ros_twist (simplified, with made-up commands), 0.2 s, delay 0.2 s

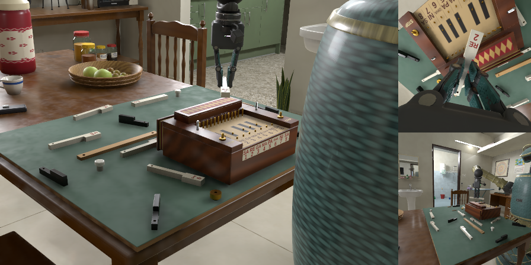R 595 -216 202, 1 -1 -100, 73 69 0, 12. Base. Camera -169 682 508, 64 -68 -36, -72 -70 3

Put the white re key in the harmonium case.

twist: {linear: {x: -0.165, y: 0.170, z: -0.029}, angular: {x: -0.01, y: -0.02, z: 1.26}}
gripper: {position: 0.008}
cmd_vel: {linear: {x: 0.000, y: 0.000}, angular: {z: 0.00}}
